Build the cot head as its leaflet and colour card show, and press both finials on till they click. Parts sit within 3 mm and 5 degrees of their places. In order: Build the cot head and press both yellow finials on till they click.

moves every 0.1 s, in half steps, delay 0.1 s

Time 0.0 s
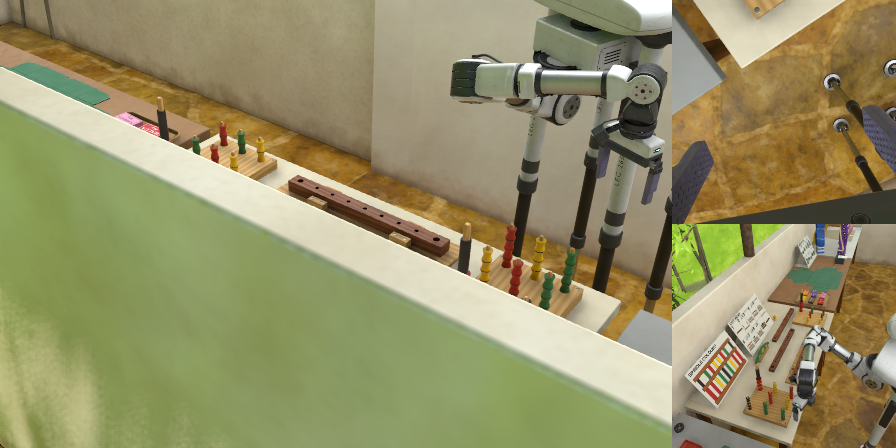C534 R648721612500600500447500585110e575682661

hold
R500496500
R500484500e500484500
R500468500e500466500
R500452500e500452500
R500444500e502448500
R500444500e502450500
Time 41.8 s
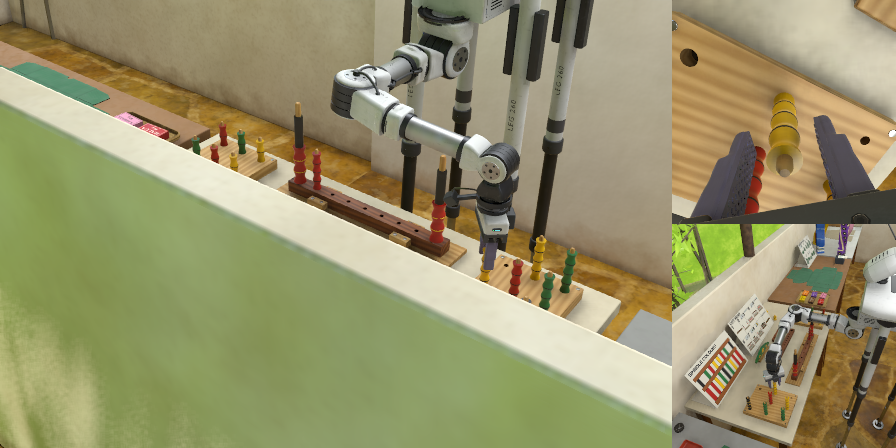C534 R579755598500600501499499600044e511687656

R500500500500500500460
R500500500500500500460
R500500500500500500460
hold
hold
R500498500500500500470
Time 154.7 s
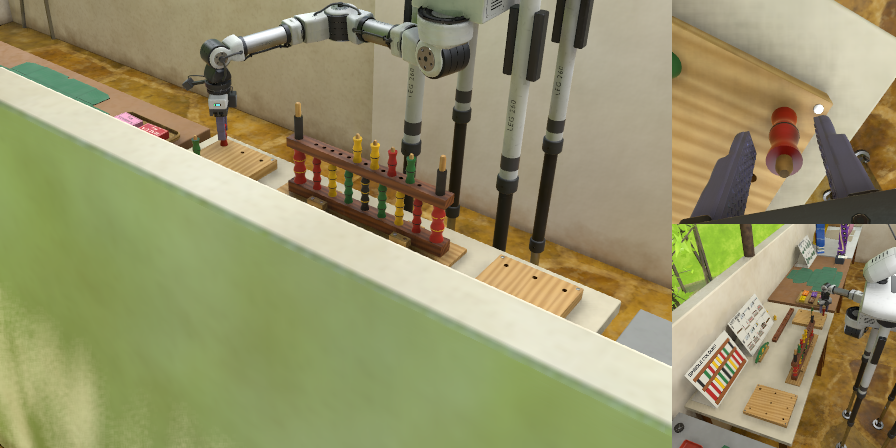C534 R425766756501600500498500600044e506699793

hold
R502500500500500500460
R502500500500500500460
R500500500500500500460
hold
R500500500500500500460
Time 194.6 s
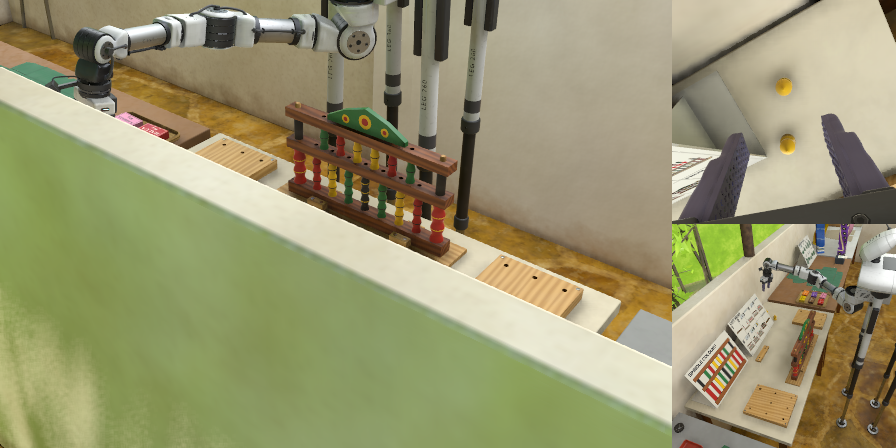C534 R370716647486599491442499581054e430677724

R500502500
R498512500
R496528499
R492556500
R490582500
R488606499
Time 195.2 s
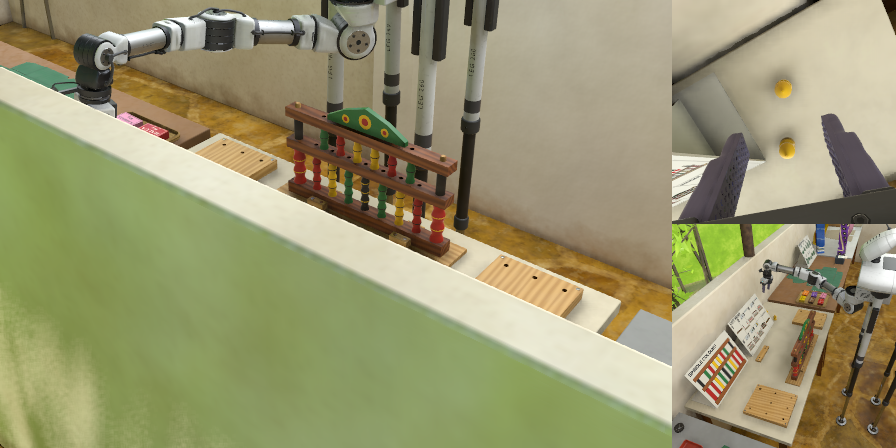C534 R369722647486599491442499581054e429679724

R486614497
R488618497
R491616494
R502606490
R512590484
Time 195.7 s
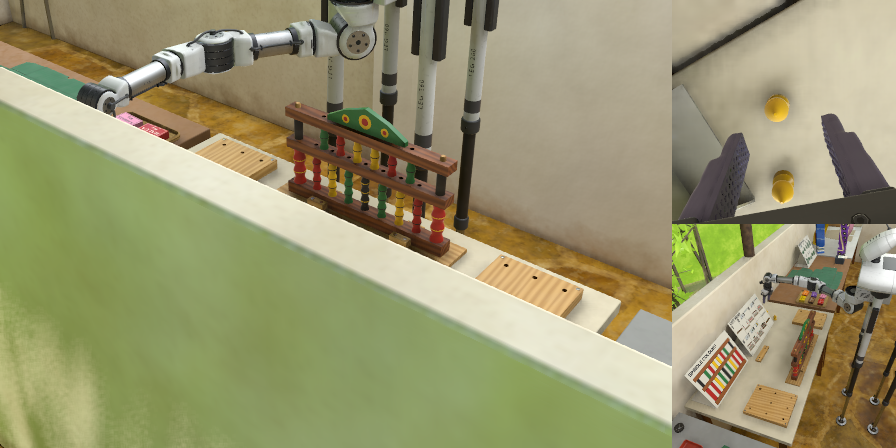C534 R366750646486599491442499581054e428693724

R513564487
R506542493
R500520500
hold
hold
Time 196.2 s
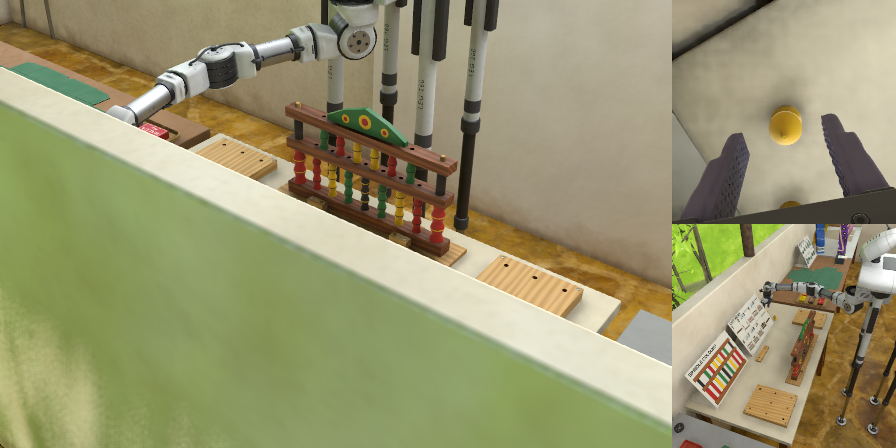C534 R368765644486599491441499581054e429701722

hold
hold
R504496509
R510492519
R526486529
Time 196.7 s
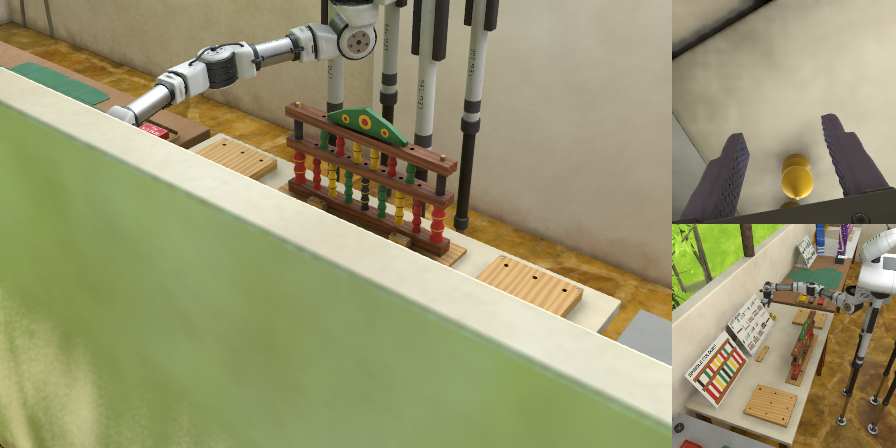C534 R368765644486599491441499581054e429701723

R540484530
R542490522
R536500513
R522512503
R510520500
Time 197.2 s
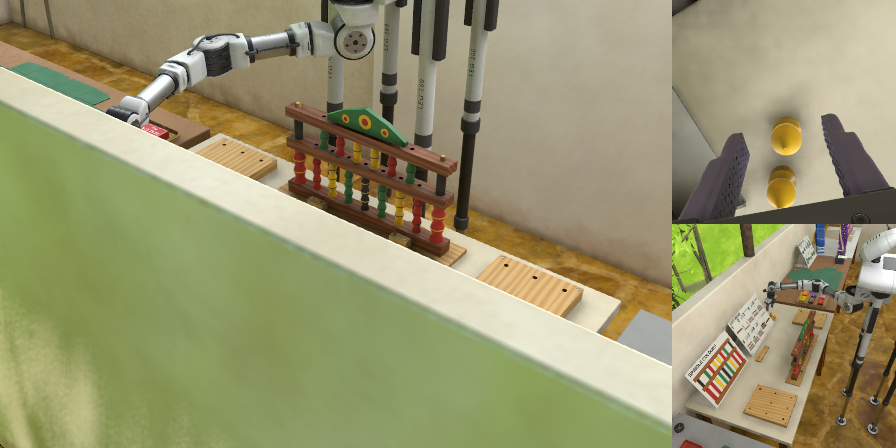C534 R376762650485598490442499581054e424699736

hold
hold
R500500498
hold
hold
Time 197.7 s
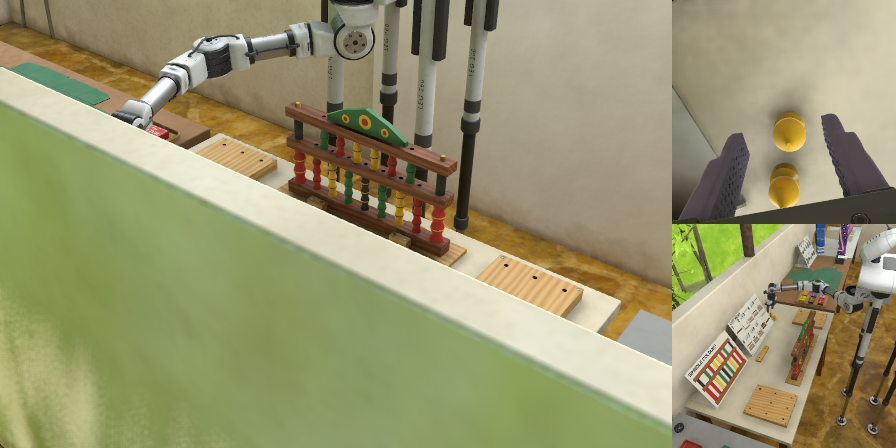C534 R378765650486599491442499581054e424701737

hold
R504516507
R509532512
R508554510
R501562502
R500558500
